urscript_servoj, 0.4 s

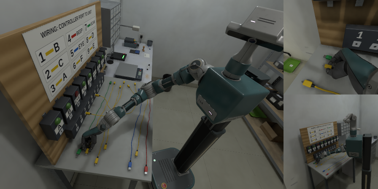R joints 37 27 -50 73 23 -37 79, 684 -75 795, 24 55 -80, 92 -40 0, 3, tips 15 33 124, 16 57 125, 6 44 73, -10 40 64, -21 39 58. Torso joints 732. Base. Camera 610 337 1562, -32 -69 -65, -94 30 15
servoj([0.6407, 0.4641, -0.8653, 1.2710, 0.3928, -0.6404, 1.3813])
rq_move(247)
set_thumb([0.015, 0.033, 0.124])
set_index([0.016, 0.057, 0.125])
set_middle([0.006, 0.044, 0.073])
set_ring([-0.010, 0.040, 0.064])
set_little([-0.021, 0.039, 0.058])
set_torso([0.732])
set_base([0.000, 0.000, 0.0000])

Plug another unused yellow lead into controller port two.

servoj([0.6410, 0.4658, -0.8641, 1.2783, 0.3927, -0.6465, 1.3826])
rq_move(255)
set_thumb([0.016, 0.047, 0.119])
set_index([0.018, 0.046, 0.121])
set_middle([0.006, 0.044, 0.069])
set_ring([-0.010, 0.040, 0.061])
set_little([-0.020, 0.039, 0.055])
